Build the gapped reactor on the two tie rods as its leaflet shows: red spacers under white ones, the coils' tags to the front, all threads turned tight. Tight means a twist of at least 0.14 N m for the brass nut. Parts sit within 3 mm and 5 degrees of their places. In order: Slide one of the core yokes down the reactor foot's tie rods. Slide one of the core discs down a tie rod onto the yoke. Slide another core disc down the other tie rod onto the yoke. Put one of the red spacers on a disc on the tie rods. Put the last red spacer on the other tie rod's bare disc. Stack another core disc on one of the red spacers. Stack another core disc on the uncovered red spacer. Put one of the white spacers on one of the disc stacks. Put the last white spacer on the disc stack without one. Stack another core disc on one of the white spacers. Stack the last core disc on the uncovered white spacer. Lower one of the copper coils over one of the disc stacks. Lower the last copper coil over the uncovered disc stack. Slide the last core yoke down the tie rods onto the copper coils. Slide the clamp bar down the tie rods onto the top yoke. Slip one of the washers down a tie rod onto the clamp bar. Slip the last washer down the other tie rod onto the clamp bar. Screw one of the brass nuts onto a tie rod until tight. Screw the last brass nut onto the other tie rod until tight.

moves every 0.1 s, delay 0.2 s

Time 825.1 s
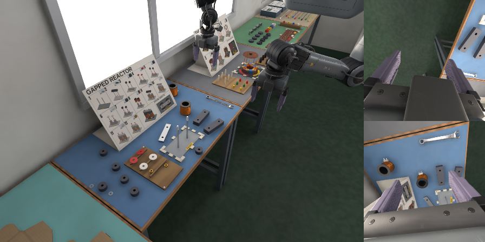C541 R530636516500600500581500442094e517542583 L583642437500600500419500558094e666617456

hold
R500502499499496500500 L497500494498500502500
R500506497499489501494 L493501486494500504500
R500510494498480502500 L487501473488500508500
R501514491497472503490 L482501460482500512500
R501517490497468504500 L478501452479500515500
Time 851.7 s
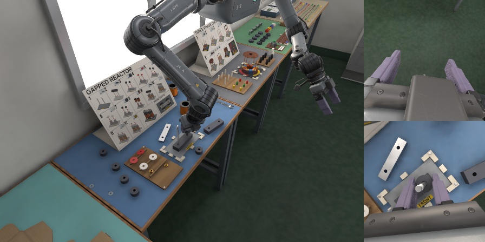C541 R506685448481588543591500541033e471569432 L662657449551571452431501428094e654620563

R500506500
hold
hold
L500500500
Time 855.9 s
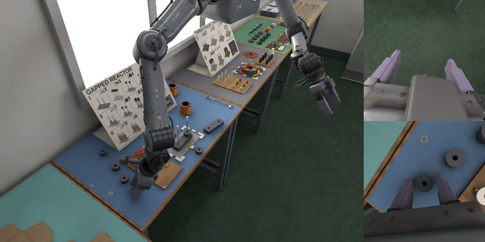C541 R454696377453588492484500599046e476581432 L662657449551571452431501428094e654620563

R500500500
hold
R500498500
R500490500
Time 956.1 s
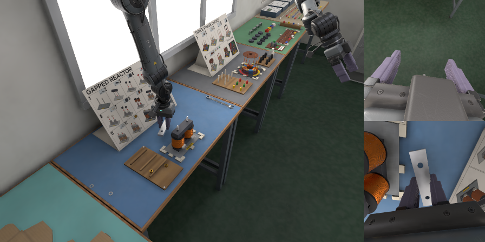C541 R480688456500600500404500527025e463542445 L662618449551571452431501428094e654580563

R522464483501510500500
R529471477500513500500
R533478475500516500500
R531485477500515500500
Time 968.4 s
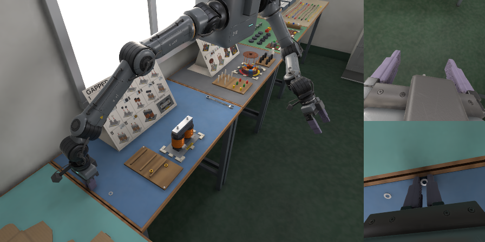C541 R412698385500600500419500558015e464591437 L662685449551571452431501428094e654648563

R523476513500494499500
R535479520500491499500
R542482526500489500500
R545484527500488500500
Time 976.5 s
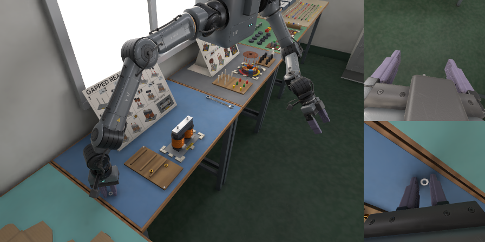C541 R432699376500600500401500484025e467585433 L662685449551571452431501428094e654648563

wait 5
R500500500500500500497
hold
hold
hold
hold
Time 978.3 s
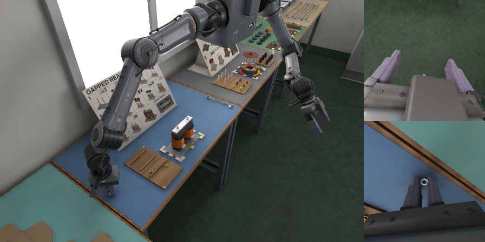C541 R433699376500600500401500484016e467585433 L662685449551571452431501428094e654648563

R500500500500500500508
hold
R500500500
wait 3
R500499500 L500498500
R500494500e500494500 L500494500e500494500
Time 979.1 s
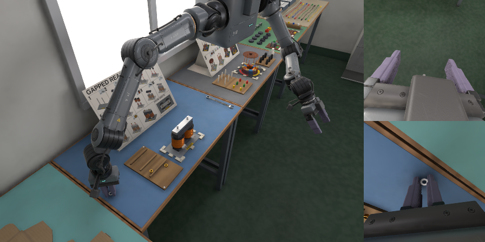C541 R432699376500600500401500484015e467585433 L662685449551571452431501428094e654648563

R500487500e500487500 L500488500e500486500
R500481500e500481500 L500481500e500481500
R500477500e500475499 L500477500e500480500
R500475500e501473499 L500476500e500480500
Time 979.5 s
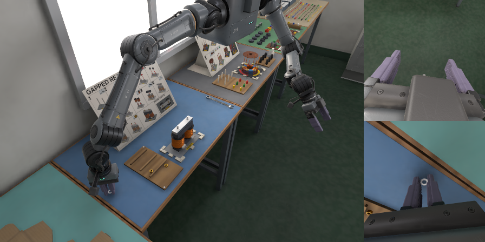C541 R432696376500600500401500484015e467582433 L662682449551571452431501428094e654645563

R500476500e500475499 L500477499e500480500
R501479500e500478500 L500478500e500480500
R500481500e500480500 L500480500e500480500
R499481500e500481500 L500481500e500480500
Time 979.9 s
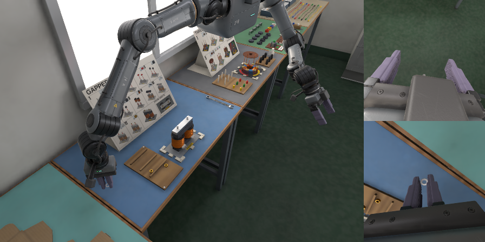C541 R433684376500600500401500483015e467570432 L662670449551571452431501428094e655636563

R500480500e500480500 L500481500e500480500
R500481500e500481500 L500481500e500480500
R500481500e500480500 L500480500e500480500
R500481501e500480500 L500480500e500480500
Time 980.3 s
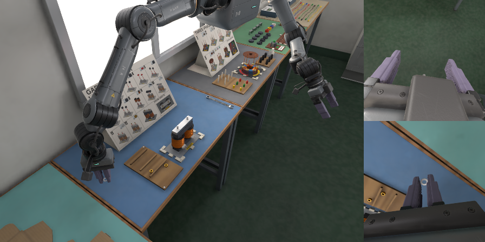C541 R433676376500600500401500484015e467561432 L662662449551571452431500428094e655627563

R500480500e499481501 L500481500e500480500
R500481500e499482501 L500482500e500480500
R500484500e500486501 L500484500e500480500
R500490501e499492501 L500489500e499484500
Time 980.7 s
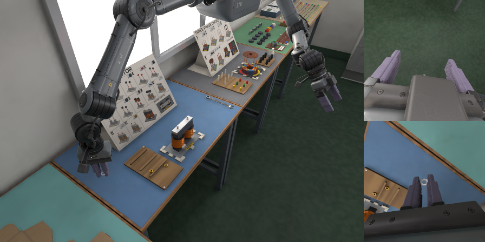C541 R433666376500600500401500484015e467553433 L662653449551571452431500428094e655618563

R500496500
hold
hold
hold
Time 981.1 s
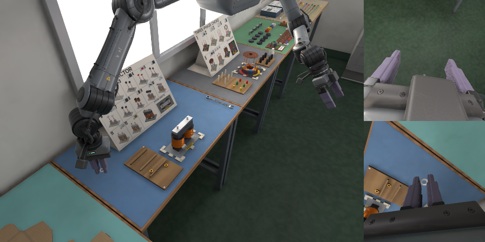C541 R432663376500600500401500484015e467549433 L662649449551571452431500428094e654611563

hold
R506500506
R514500513
R523499522
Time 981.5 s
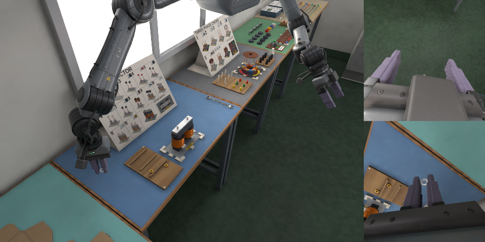C541 R433663376500600500401500484015e467549433 L662649449551571452431501428094e654611563

R530498530
R534498534
R536499535
R536499536
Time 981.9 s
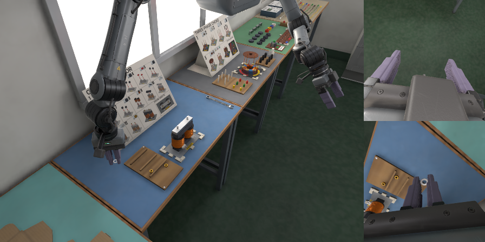C541 R444662387500600500401500484015e468535432 L662649449551571452431501428094e654611563

R536499536
R537499536
R537499536
R536499535e506488500
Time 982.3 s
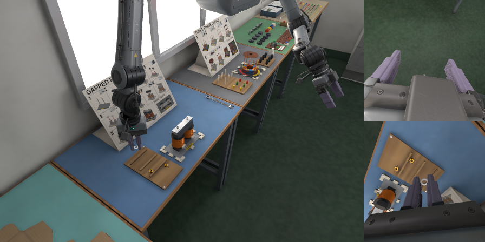C541 R460662403500600500401500484015e471523433 L662649449551571452431501428094e654611563

R536499535
R536499535
R537499535
R536499536
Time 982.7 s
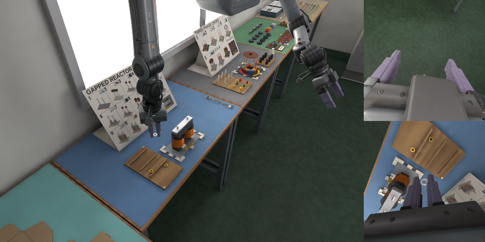C541 R477661419500600500401500484015e473517433 L662649449551571452431501427094e654612563

R536499536
R536499536
R535499534
R531499529
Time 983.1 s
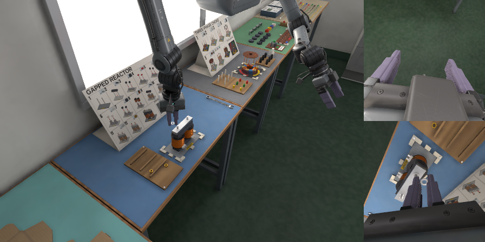C541 R493661434500600500401500484015e473518433 L662649449551571452431501428094e654612563

R525500524
R515504515
R507508507
R501506502
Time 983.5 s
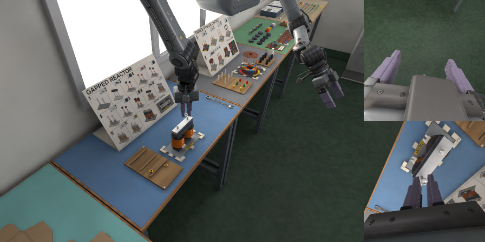C541 R506661447500600500401500484015e471523432 L662649449551571452431501428094e654612563

R500502500
hold
hold
hold
R500502500
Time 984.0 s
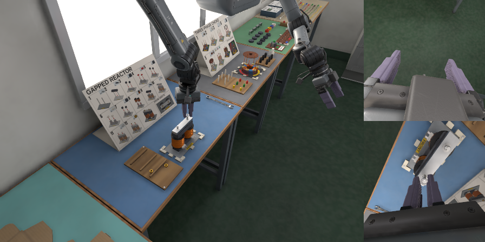C541 R507663447500600500401500484015e470527432 L662649449551571452431501428094e654612563

R500504500
R500505500
R500505500
R500505500
R500505500
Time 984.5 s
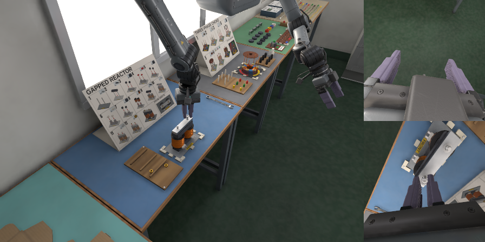C541 R507664447500600500401500484015e470529432 L662649449551571452431501428094e654612563

R500505500
R500505500
R500504500
R500504500
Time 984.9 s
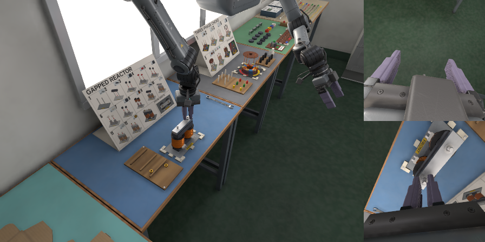C541 R507666447500600500401500484015e469532432 L662649449551571452431501428094e654612563

hold
hold
hold
R500500500500500500510
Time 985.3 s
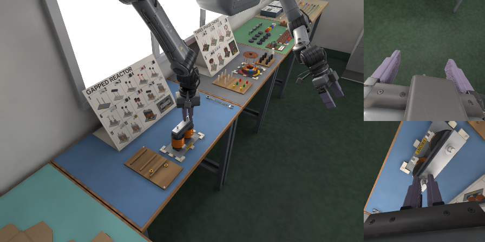C541 R507668448500600500401500484015e469533432 L662649449551571452431501428094e654612563

hold
R500501500
hold
hold
hold
